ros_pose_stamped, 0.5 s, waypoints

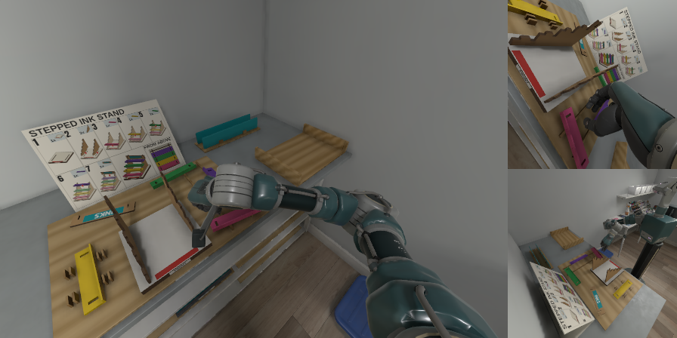R 495 -46 131, 27 -20 -94, 74 67 6, 18, tips 15 30 124, 23 63 126, 6 63 125, -10 40 66, -22 39 60. Base. Head -21 40. Camera 133 -33 561, 72 -27 -64, -36 -93 0
pose: {position: {x: 0.4954, y: -0.0462, z: 0.1309}, orientation: {x: 0.403, y: 0.899, z: -0.039, w: 0.166}}
gripper: {position: 0.0181}
thumb: {thumb_x: 0.0151, thumb_y: 0.0303, thumb_z: 0.1242}
index: {index_x: 0.0232, index_y: 0.0635, index_z: 0.1257}
middle: {middle_x: 0.0063, middle_y: 0.0634, middle_z: 0.1254}
ring: {ring_x: -0.0099, ring_y: 0.0401, ring_z: 0.0660}
little: {little_x: -0.0216, little_y: 0.0393, little_z: 0.0597}
base: {forward: 0.0000, left: 0.0000, turn_left: 0.000}
head: {pan: -0.366, tilt: 0.692}

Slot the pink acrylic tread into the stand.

pose: {position: {x: 0.5074, y: -0.1500, z: 0.0773}, orientation: {x: 0.650, y: 0.760, z: -0.010, w: 0.007}}
gripper: {position: 0.0182}
thumb: {thumb_x: 0.0154, thumb_y: 0.0301, thumb_z: 0.1249}
index: {index_x: 0.0232, index_y: 0.0637, index_z: 0.1258}
middle: {middle_x: 0.0063, middle_y: 0.0636, middle_z: 0.1254}
ring: {ring_x: -0.0100, ring_y: 0.0400, ring_z: 0.0661}
little: {little_x: -0.0213, little_y: 0.0393, little_z: 0.0598}
base: {forward: 0.0001, left: -0.0001, turn_left: 0.000}
head: {pan: -0.364, tilt: 0.693}
